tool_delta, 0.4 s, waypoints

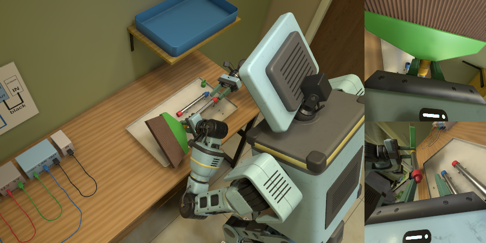R 236 1142 981, -68 22 -70, -57 45 69, 48. L 76 1125 784, -55 66 50, -46 -75 47, 26. Base. Camera 1285, 5 81 58, 100 -6 0

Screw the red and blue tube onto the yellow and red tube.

R509572579485451458499 L589502501496497500474 B500500500
